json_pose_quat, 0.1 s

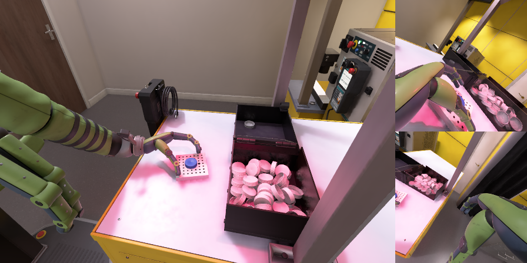R 568 -74 278, 0 0 -100, 100 0 0, 118, tips 15 -28 141, 23 110 144, 6 110 144. L 671 262 43, 89 -33 -31, -38 -91 -13, 89, tips 14 17 141, 23 -87 144, 6 -88 144. Camera 803 -155 468, -19 78 -59, 98 21 -4
{"right": {"position": [0.568, -0.074, 0.278], "rotation": [0.001, -0.707, -0.708, 0.000], "gripper": 0.118, "thumb": [0.015, -0.028, 0.141], "index": [0.023, 0.110, 0.144], "middle": [0.006, 0.110, 0.144]}, "left": {"position": [0.671, 0.262, 0.043], "rotation": [0.063, 0.785, -0.197, 0.584], "gripper": 0.089, "thumb": [0.014, 0.017, 0.141], "index": [0.023, -0.087, 0.144], "middle": [0.006, -0.088, 0.144]}}

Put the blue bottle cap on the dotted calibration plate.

{"right": {"rotation": [0.000, -0.706, -0.708, 0.000]}, "left": {"position": [0.662, 0.262, 0.089], "gripper": 0.083, "thumb": [0.015, 0.009, 0.143], "index": [0.023, -0.088, 0.144], "middle": [0.006, -0.089, 0.144]}}
